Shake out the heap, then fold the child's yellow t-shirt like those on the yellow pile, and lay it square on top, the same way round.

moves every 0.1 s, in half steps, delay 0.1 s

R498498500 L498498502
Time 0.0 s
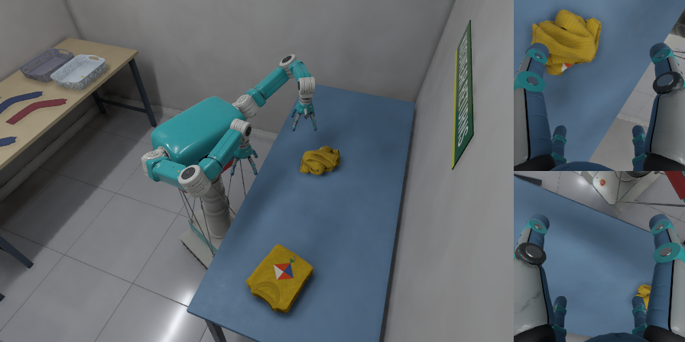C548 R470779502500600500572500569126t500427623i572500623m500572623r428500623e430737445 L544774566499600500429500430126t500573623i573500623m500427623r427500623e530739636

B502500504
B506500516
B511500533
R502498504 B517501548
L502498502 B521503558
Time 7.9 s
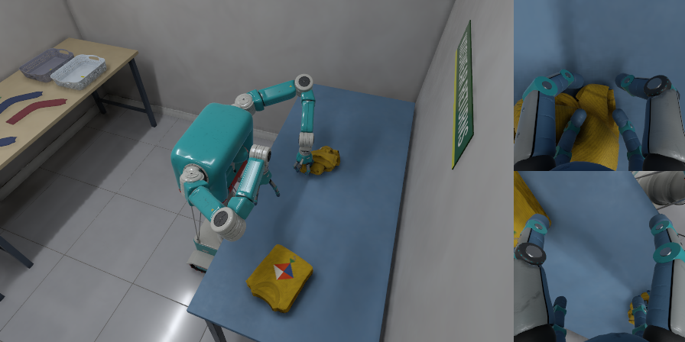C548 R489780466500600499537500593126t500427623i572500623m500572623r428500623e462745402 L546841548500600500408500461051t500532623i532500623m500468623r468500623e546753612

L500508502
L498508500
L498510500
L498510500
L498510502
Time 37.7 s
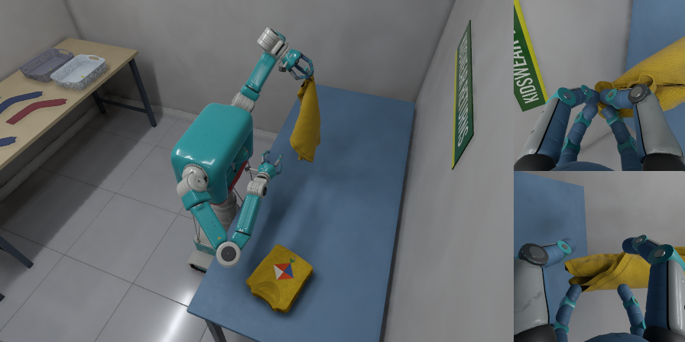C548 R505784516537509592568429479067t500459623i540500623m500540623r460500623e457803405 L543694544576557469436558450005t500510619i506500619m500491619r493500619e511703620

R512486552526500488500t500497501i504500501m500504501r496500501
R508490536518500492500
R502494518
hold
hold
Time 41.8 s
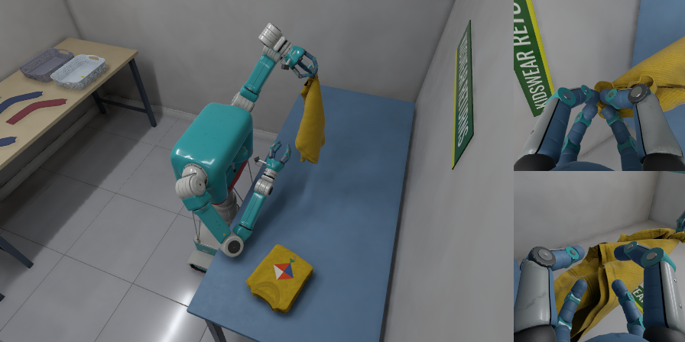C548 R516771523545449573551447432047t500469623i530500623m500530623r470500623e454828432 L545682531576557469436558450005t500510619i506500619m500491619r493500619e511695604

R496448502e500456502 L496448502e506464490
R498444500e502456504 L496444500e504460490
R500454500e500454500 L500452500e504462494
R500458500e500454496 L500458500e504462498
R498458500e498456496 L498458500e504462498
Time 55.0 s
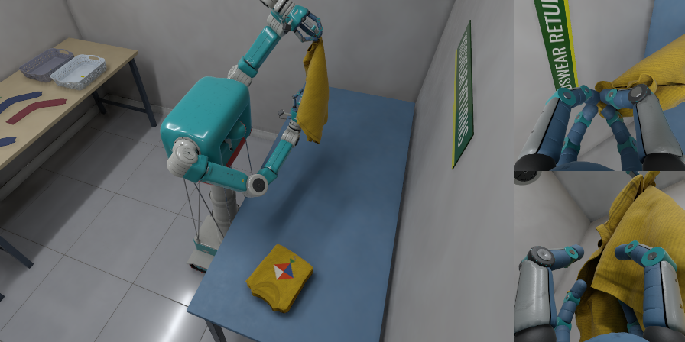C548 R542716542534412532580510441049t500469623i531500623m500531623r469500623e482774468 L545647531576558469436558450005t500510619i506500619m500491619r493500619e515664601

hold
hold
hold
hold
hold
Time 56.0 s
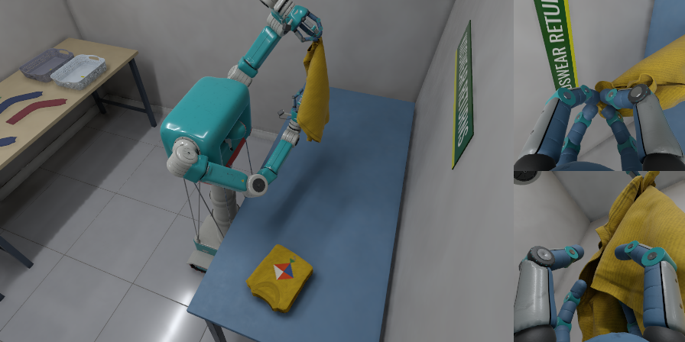C548 R542716542534412532580510441049t500469623i531500623m500531623r469500623e482774467 L545647531576558469436558450005t500510619i506500619m500491619r493500619e515664601

hold
hold
hold
hold
hold
hold
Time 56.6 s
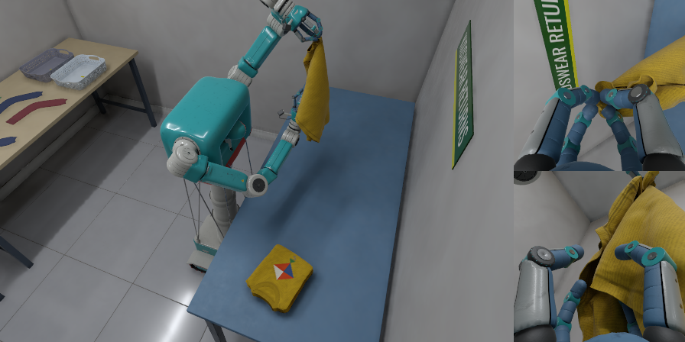C548 R542716542534412532580510441049t500469623i531500623m500531623r469500623e482774467 L545647531576558469436558450005t500510619i506500619m500491619r493500619e515664601

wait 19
R498496498t500503499i496500499m500496499r504500499
R498496496t500511497i484500495m500484495r516500495
R500496494t500504501i496500501m500496501r504500501
R500496494t500502502i499500502m500499502r501500502
R498496496t500501502i500500503m500500503r500500503
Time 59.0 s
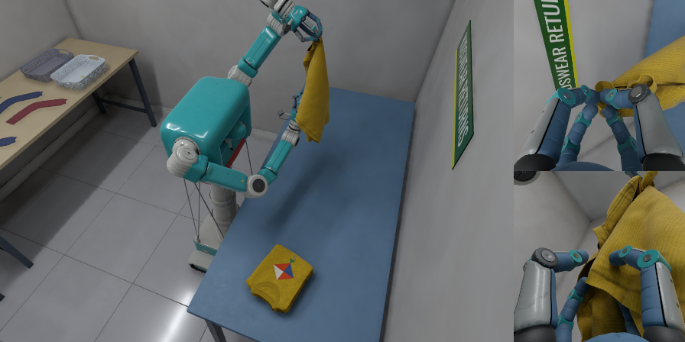C548 R542715541534412532580510441035t500475622i524500622m500524622r476500622e482774466 L545647531576558469436558450005t500510619i506500619m500491619r493500619e515664601

R498496496t500502499i497500499m500497499r503500499
R498496496t500513494i482500492m500482492r518500492
Rt500505499i493500498m500493498r507500498
Rt500510496i486500494m500486494r514500494
Rt500497503i505500504m500505504r495500504
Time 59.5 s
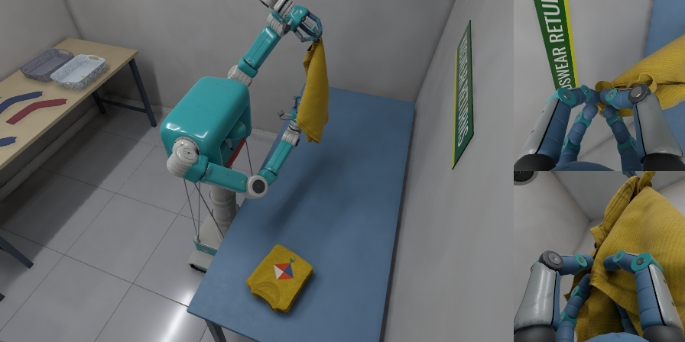C548 R542715540534412532580510441018t500483621i514500619m500514619r486500619e482774466 L545647531576558469436558450005t500510619i506500619m500491619r493500619e515664601

Rt500499503i503500504m500503504r497500504
Rt500499503i503500504m500503504r497500504
Rt500503501i498500502m500499502r502500502
Rt500505500i496500500m500496500r504500500
Rt500505500i495500500m500495500r505500500
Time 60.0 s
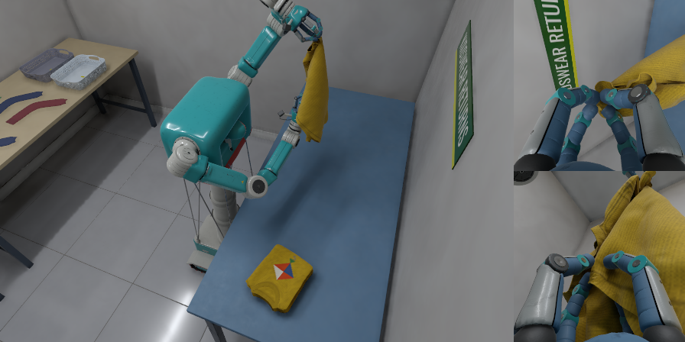C548 R542715540534412532580510441018t500484623i515500623m500515623r485500623e482774466 L545647531576558469436558450005t500510619i506500619m500491619r493500619e515664601

Rt500505500i495500500m500495500r505500500
Rt500505500i495500500m500495500r505500500
Rt500505500i495500500m500495500r505500500
Rt500505500i494500500m500494500r506500500
Rt500506500i493500499m500493499r507500499
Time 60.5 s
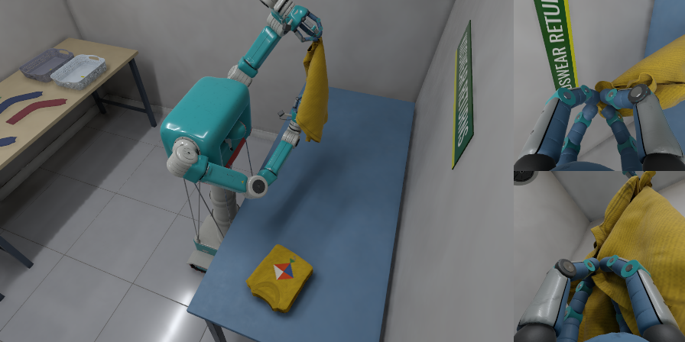C548 R542715540534412532580510441005t500492624i509500624m500510624r490500624e482774466 L545647531576558469436558450005t500510619i506500619m500491619r493500619e515664601

Rt500507500i491500501m500491501r510500501
Rt500508499i489500499
Rt500510495i482500492m500482491r519500492
Rt500521485i461500475m500461475r539500475
Rt500530473i448500454m500447454r551500454
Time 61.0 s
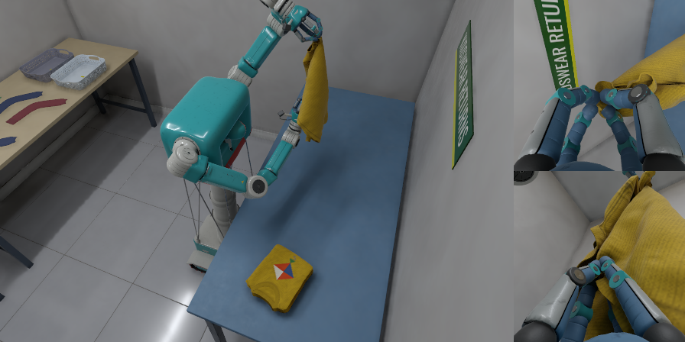C548 R542715540534412532580510441000t500497625i508500628m500510629r493500628e482774466 L545647531576558469436558450005t500510619i506500619m500491619r493500619e515664601

Rt500532471i447500448m500445448r552500448
Rt500531472
Rm500445447
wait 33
Re494510508
R498496502e488518514
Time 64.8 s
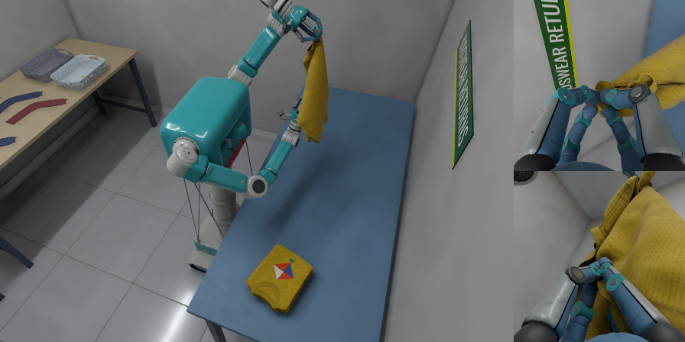C548 R542715540534412532580509441000t500498624i507500628m500509629r494500628e481775466 L545647531576558469436558450005t500510619i506500619m500491619r493500619e515664601

R496498500498502500500e486518508 L498500502
R490498496496504500500 L498502502
R488498492494506500500 L498506500e494498512
R490496490492508500500 L498506500e492496514
R488496488492508500500 L496506502e494498514
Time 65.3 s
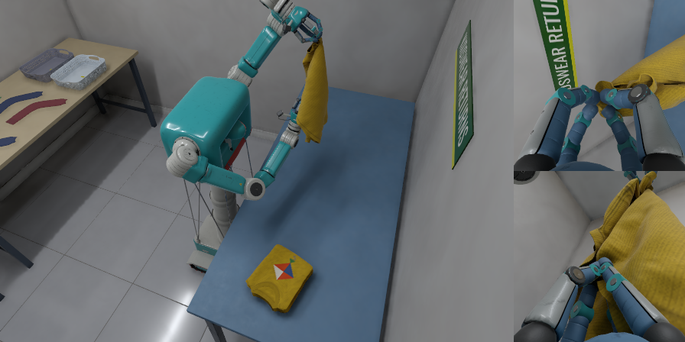C548 R541715539535413533578508438000t500498624i507500628m500509629r494500628e479779466 L545648531576558469436558450005t500510619i506500619m500491619r493500619e515664602

R486496488490510500500 L496510502e496500512
R486498486488512500500 L498512502e496500514
R482498484488512500500 L498512502e496500514
R480498480486514500500 L496514502e500502514
R478496480484516500500 L498516502
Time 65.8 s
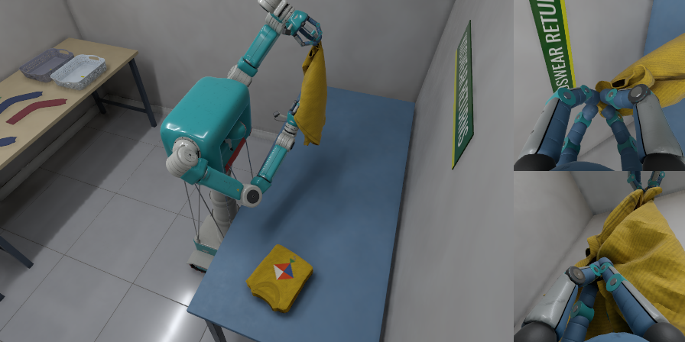C548 R538715535539416538572501430000t500498624i507500628m500509629r494500628e475783461 L545652532576558469436558450005t500510619i506500619m500491619r493500619e513663606

R478496476482516500500 L498518504
R476496474480518500500 L498520504
R474494472478520500500 L498522502
R472494468478522500500 L496524502
R470494466476520502500 L496526504
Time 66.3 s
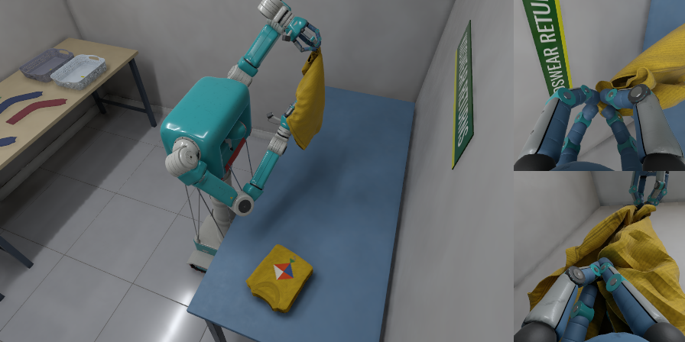C548 R532715528546424546559488420000t500498624i506500628m500509629r494500628e466792458 L545657532576557469436558450005t500510619i506500619m500491619r493500619e515665609

R470494464472516504500 L498526504
R472494460468512504500 L498526504
R476494456466508506500 L498528502
R480494450464504508500 L498528502
R482494448464504510500 L498528502
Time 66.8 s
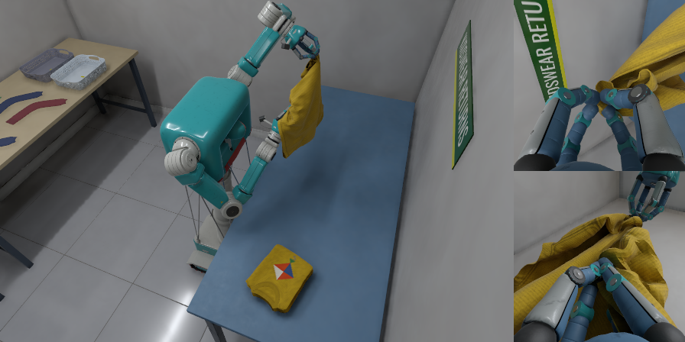C548 R524715516556442559549465420000t500498624i506500628m500510629r494500628e455800459 L544666533576557469436558450005t500510619i506500619m500491619r493500619e517669613

R484494446466504510500 L498528502
R488494446468504508500 L498526504
R492492448468504508500 L498524504
R494492448470504508500 L498522502
R494492450474504506500 L498522502
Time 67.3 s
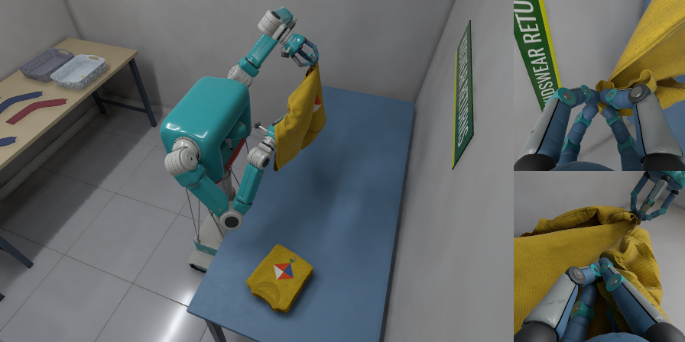C548 R521714504562466570549447431000t500498624i506500628m500510629r494500628e459794443 L544673533576557469436558450005t500510619i506500619m500491619r493500619e519671615

R496492454476504506500 L498518502
R496492458478502506500 L498516504
R498492460480502504500 L498514504
R500492464482502504500 L498514502
R498494468484502504500 L498512500
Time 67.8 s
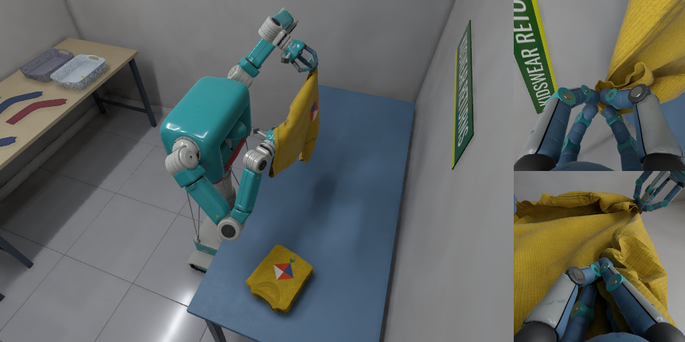C548 R520713491566486574550436443000t500498624i506500628m500510629r494500628e460782424 L544679534576557469436558450005t500510619i506500619m500491619r493500619e520673617

R498494472486502504500 L498508502
R500494476488502504500 L498506502
R500496480490502502500 L498506502
R498496482490502502500 L498506502e496498506
R498494486 L498504502
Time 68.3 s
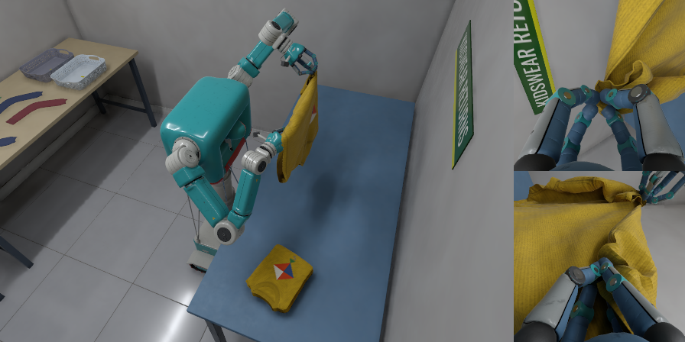C548 R520713484567497574552431450000t500498624i506500628m500510629r494500628e459775416 L544682534576557469436558450005t500510619i506500619m500491619r493500619e521673617

hold
R498498500
hold
hold
hold
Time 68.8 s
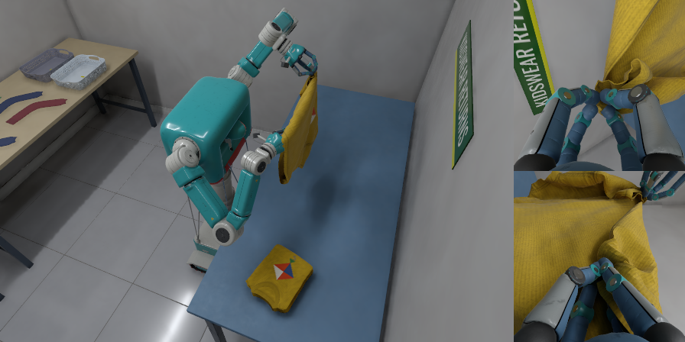C548 R520713482568500574552430452000t500498624i506500628m500510629r494500628e458773414 L544683534576557469436558450005t500510619i506500619m500491619r493500619e520673618

hold
hold
hold
hold
hold
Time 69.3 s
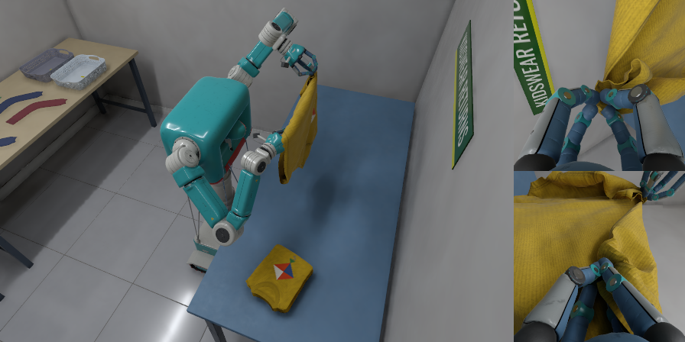C548 R520713482568500574552430452000t500498624i506500628m500510629r494500628e458773414 L544683534576557469436558450005t500510619i506500619m500491619r493500619e520673618

hold
hold
hold
hold
hold
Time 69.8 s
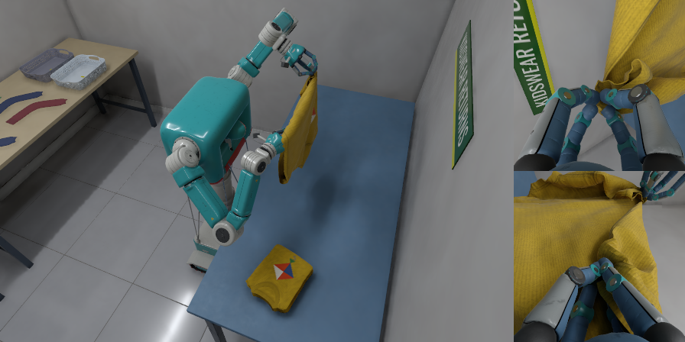C548 R520713482568500574552430452000t500498624i506500628m500510629r494500628e458773414 L544683534576557469436558450005t500510619i506500619m500491619r493500619e520673618

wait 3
R498498500500500502500
R498498500502502506500
R498496500506502508500 L496498502500500502500
R498496500506502508500
R498498500506502510500 L498498502
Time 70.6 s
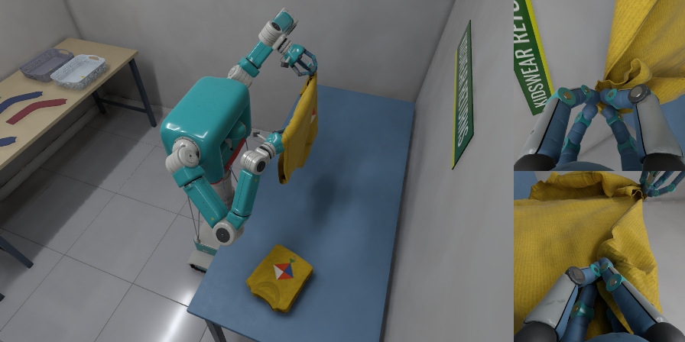C548 R520713482568501573555434449000t500498624i506500628m500510629r494500628e459773414 L544683534575558469435557450005t500510619i506500619m500491619r493500619e520673618

R498498500506502510500 L498500500
R498496502508502512500 L498500500502500500500
R498496502508502512500 L498500500502500502500
R498498500508502514500
R498498500510502516500 L496500502500500502500
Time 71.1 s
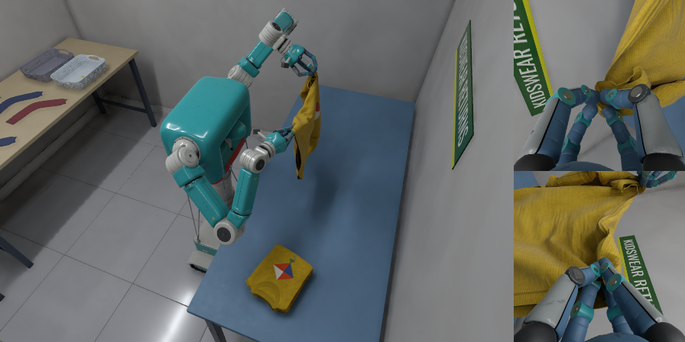C548 R520713482570503572560443444000t500498624i506500628m500510629r494500628e460772414 L544684534575559470435557450005t500510619i506500619m500491619r493500619e520673618

R498496500512502516500 L496500502
R498496500512502518500 L498500502500500502500
R498498500512504520500 L498500502
R498498500514504522500 L498500502502500502500
R496496500516504522500 L496500502502500502500
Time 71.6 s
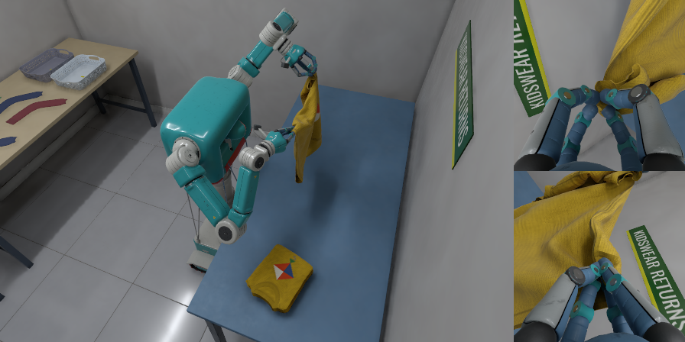C548 R520713481571507570567461437000t500498624i506500628m500510629r494500628e461771414 L544684534574560470434556450005t500510619i506500619m500491619r493500619e520673618

R496496498516504524500 L496502502
R498498498516504526500 L496502502500500502500
R498498500518504526500 L498502502500500504500
R498498500520504528500r551500449e512498510 L498502502502500504500
R498496500520506530500
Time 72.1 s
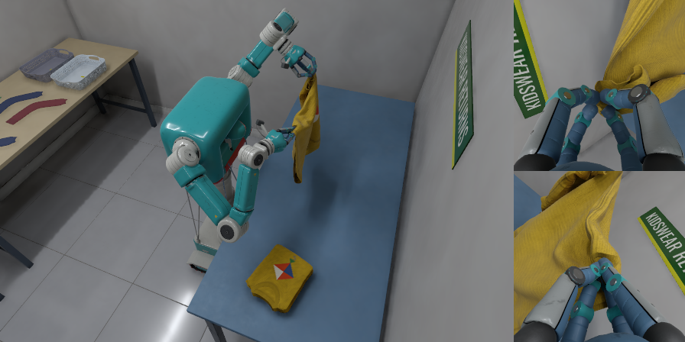C548 R520713481571513569570489430000t500498624i506500628m500510629r495500628e463769415 L544686535572563471432555451005t500510619i506500619m500491619r493500619e521674618

R498496498518508528500 L496502502502500502500
R496498498518510526500 L496502502502500504500
R496498500520512528500 L496502502
R498498500520512528500 L496502502500500502500
R498498500518512528500 L498502504500500504500
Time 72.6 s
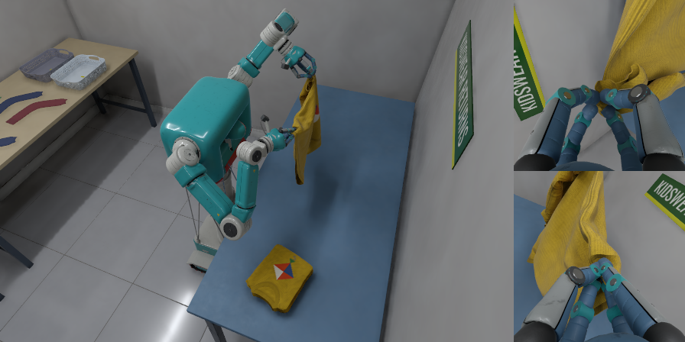C548 R520713480573519566562521425000t500498623i506500628m500510629r495500628e466767416 L543687535571565472431554452005t500510619i506500619m500491619r493500619e521674618

R496498498518512528500 L498502502
R496498498518512526500 L496502502502500502500
R498498500518512526500 L496502502502500502500
R498498500518510524500 L498500502502500502500
R498498500516510522500 L498500502
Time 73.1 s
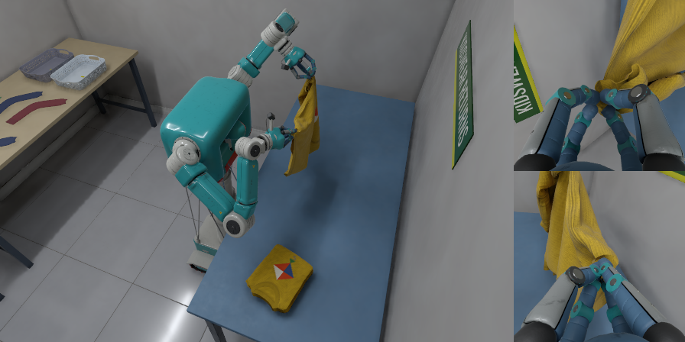C548 R520713480574527561545548425000t500498623i506500628m500510629r495500628e469764417 L543688535569567472429553453005t500510619i506500619m500491619r493500619e521674618

R496498498514510522500 L496500502500500502500
R496498498514510522500 L496500502500500504500
R498498500514508520500 L498500502
R498498500512508518500 L498500502502500502500
R498498498512506516500 L498500502
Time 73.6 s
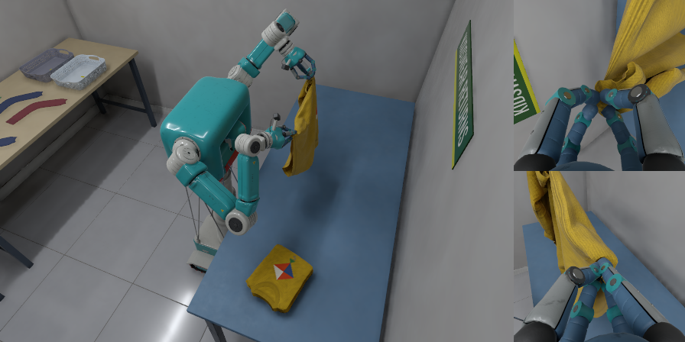C548 R520714479574533559527565429000t500498623i506500628m500510629r495500628e472761418 L543689536567569473428551453005t500510619i506500619m500491619r493500619e521675618

R496498498510506514500 L496500500
R496496500510506512500 L496500500500498502500
R498496500508506512500
R498498500508506512500 L498498502
R498498500506504510500
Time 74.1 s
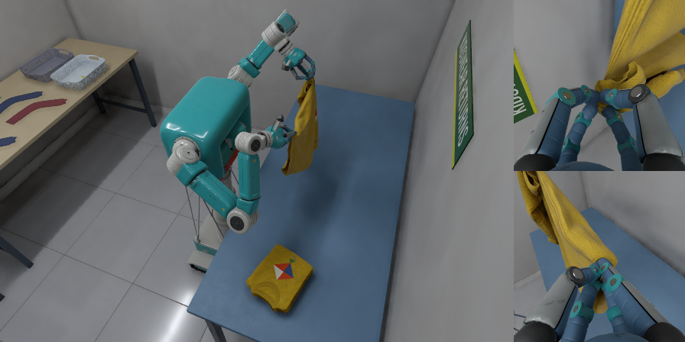C548 R519714479573537558514574435000t500498624i506500628m500510629r495500628e473760419 L542690536566570474428550453005t500510619i506500619m500491619r493500619e522674617

R498498500506504508500 L498498502500500502500
R498498500506504508500
R498498500506502508500 L498498502
R498498500504502506500
R498498500502502504500
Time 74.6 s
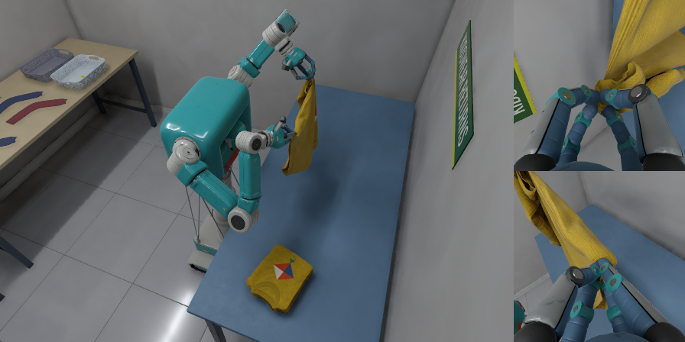C548 R519714478571540558506579439000t500498624i506500628m500510629r495500628e474759419 L542690536566571474427550453005t500510619i506500619m500491619r493500619e522675618

L498498500
hold
hold
hold
hold
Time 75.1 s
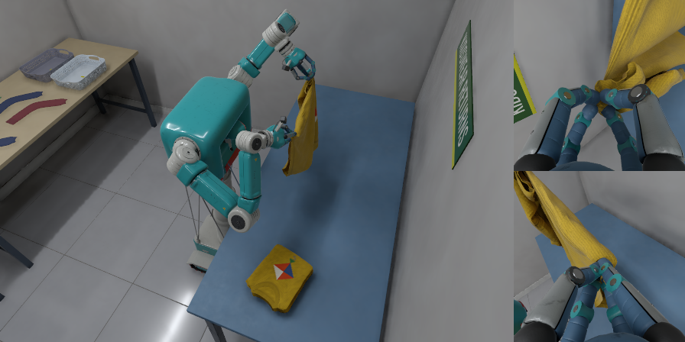C548 R519714478571540558505579439000t500498624i506500628m500510629r495500628e474758419 L542690536566571474427550453005t500510619i506500619m500491619r493500619e522675618

hold
hold
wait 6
R496496498498500500500 L496502500502500502500
R494494494496500498500 L496508500
R494492492494500498500 L498514498502500502500
